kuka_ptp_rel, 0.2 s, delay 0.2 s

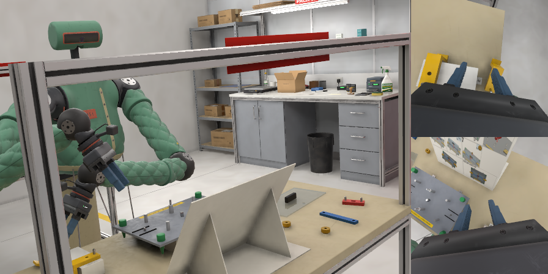R joints 32 59 -14 111 -108 85 -3, 769 -464 273, 46 28 -84, 53 -85 1, 40. L joints 55 -12 -77 86 -118 67 -15, 533 -522 100, -13 -61 -78, -98 21 0, 56. Torso joints 755. Base. Camera 1702 -1301 616, -59 78 -18, 80 59 -8

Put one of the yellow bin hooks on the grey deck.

R: PTP_REL {A1 -0.01, A2 -0.02, A3 -0.01, A4 -0.07, A5 0.00, A6 -0.02, A7 -0.05}
L: PTP_REL {A1 -1.32, A2 0.76, A3 -0.91, A4 1.20, A5 0.06, A6 -1.31, A7 -1.17}
